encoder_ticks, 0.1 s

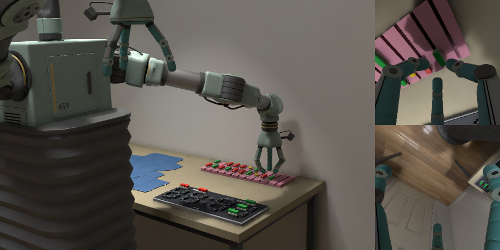R joints 119 23 -78 103 -106 133 129, 382 -64 507, 0 0 -100, 0 100 0, 142, tips 0 -82 147, 71 41 147, -71 41 147. L joints 74 34 114 56 -62 -84 105, 331 709 56, 0 -1 -100, 99 -11 0, 31, tips 0 23 146, 20 -12 146, -20 -12 146. Torso joints 456. Base. Camera 1074 -831 590, -57 79 -21, 81 58 -3
3404,2306,1166,3221,839,3559,3515,142,0,-82,147,71,41,147,-71,41,147,2888,2437,3344,2684,1337,1093,3238,31,0,23,146,20,-12,146,-20,-12,146,456,0,0,2048

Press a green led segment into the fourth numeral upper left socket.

3404,2307,1165,3221,839,3559,3514,142,0,-82,147,71,41,147,-71,41,147,2883,2445,3345,2659,1333,1096,3266,30,0,24,146,20,-12,146,-20,-12,147,456,0,0,2048
